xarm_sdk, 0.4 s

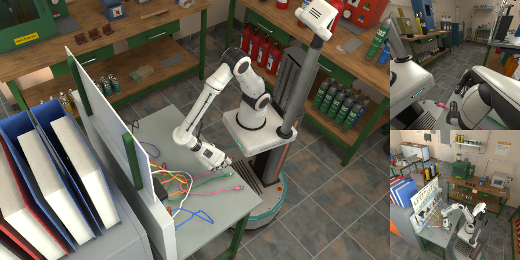R 315 165 76, -51 -20 -83, -37 93 0, 12, tips 24 43 154, 25 90 157, 9 62 105, -14 57 94, -31 55 85. Base. Camera 831 953 1409, -26 -58 -77, -92 39 1
arm.set_servo_cartesian([315.0, 165.1, 76.3, 179.8, -33.6, -158.0])
arm.set_gripper_position(73)
arm.move_thumb(24.3, 43.1, 154.3)
arm.move_index(24.6, 90.4, 156.6)
arm.move_middle(9.0, 61.7, 105.0)
arm.move_ring(-14.1, 56.8, 93.9)
arm.move_little(-30.6, 55.2, 85.0)
base.move(0.0, 0.0, 0.0)

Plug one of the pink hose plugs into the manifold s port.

arm.set_servo_cartesian([303.5, 159.3, 35.8, 180.0, -33.8, -158.1])
arm.set_gripper_position(70)
arm.move_thumb(24.3, 43.2, 154.3)
arm.move_index(24.2, 90.4, 156.5)
arm.move_middle(8.9, 61.5, 104.7)
arm.move_ring(-14.1, 56.9, 93.5)
arm.move_little(-30.3, 55.1, 85.1)
base.move(-0.1, 0.0, 0.0)
